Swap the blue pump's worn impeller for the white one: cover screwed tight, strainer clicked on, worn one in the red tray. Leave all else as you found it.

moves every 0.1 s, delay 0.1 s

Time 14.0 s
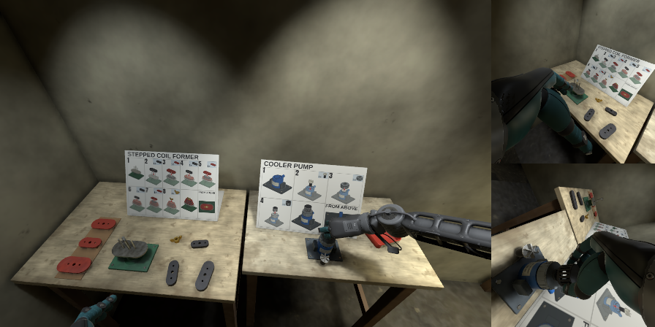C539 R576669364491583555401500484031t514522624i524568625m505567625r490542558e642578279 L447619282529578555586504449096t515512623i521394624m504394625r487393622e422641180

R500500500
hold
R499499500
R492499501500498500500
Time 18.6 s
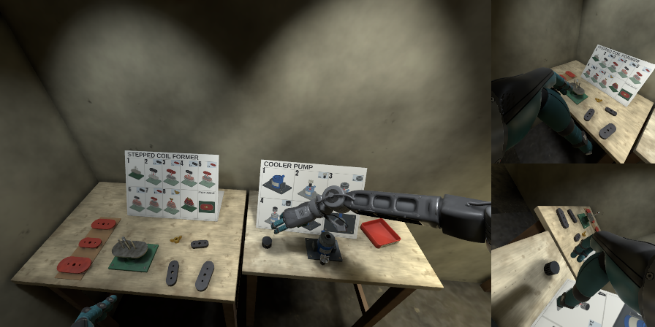C539 R541669367485593532403493477077t515501625i524594626m506593625r490540566e624581302 L447619282529578555586504449096t515512623i521394624m504394625r487393622e423641180

R543500497487522499500
R543500498487522499500
R543500498487521499500e515500480
R541500499487520499500e513502481
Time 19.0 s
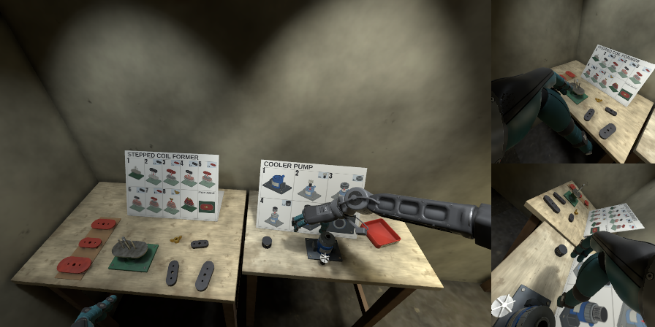C539 R560669365495598517401493512077t515501625i524594626m506593625r490540566e632580293 L447619282529578555586504449096t515512623i521394624m504394625r487393622e423641180

R537500499489519499500
R525504499493513499500
R514509499496507499500
R505506500
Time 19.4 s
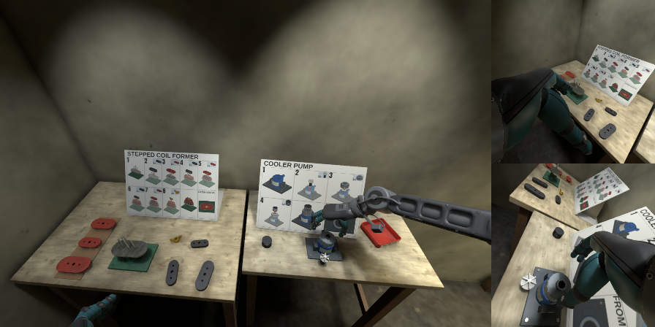C539 R575669364500600502407499538078t515501625i524594626m506593625r490540566e637579287 L447618282529578555586504449096t515512623i521394624m504394625r487393622e422641180

hold
R500500500500500500500
hold
R500501500t500504500i500496500m500495500
R500505501
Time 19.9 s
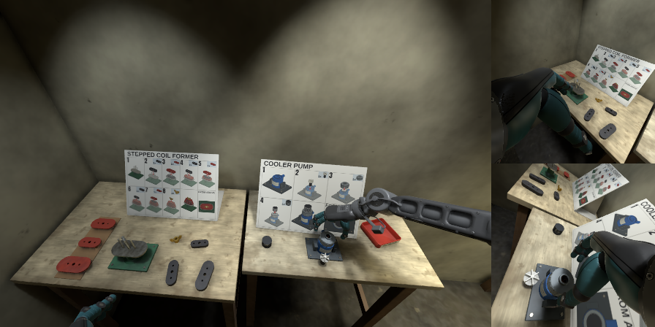C539 R577671364500600500408500540077t515501625i524593626m506593625r490540566e637579287 L447618282529578555586504449096t515512623i521394624m504394625r487393622e422641180

R501509501t500504500i500496500m500495500
R501511500t500504500i500496500m500495500
R501511499t500504500i500496500m500495500
R501510500t500504500i500496500m500495500
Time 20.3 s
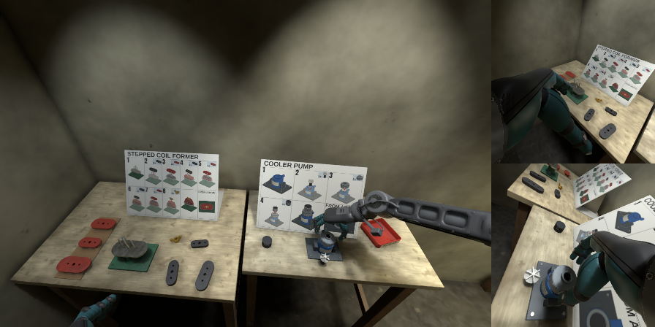C539 R577674364500600500408500540065t515506625i524588626m506586625r490540566e636580288 L447618282529578555586504449096t515512623i521394624m504394625r487393622e422641180

R501509501t500504500i500495500m500495500
R500509500t500504500i500495500m500495500
R500508500t500504500i500495500m500495500
R500506500t500504500i500495500m500495500
